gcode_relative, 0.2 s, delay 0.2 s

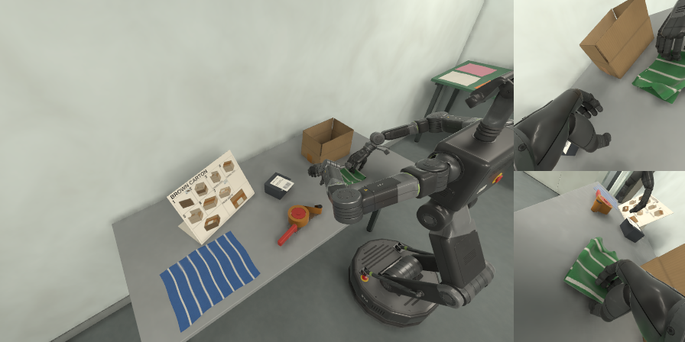R 451 14 816, 1 7 -100, 10 99 8, 34, tips 15 23 124, 21 71 125, 4 73 125, -13 70 122, -28 72 109. L 435 331 933, 9 -3 -100, -94 34 -9, 44, tips 15 -18 124, 21 -77 125, 4 -76 125, -13 -77 121, -28 -79 109. Base. Camera -254 1032 1876, 67 -33 -67, -50 -86 -8

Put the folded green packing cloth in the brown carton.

T1 G91 G1 X0.0 Y0.0 Z0.0 A0.0 B0.0 C0.0 S1.3
T1 M100 (thumb) -0.2 -4.0 2.2
T1 M100 (index) 0.4 0.3 0.8
T1 M100 (middle) 0.0 -2.0 -0.4
T1 M100 (ring) 0.0 -3.5 0.0
T1 M100 (little) -0.1 -4.4 0.0
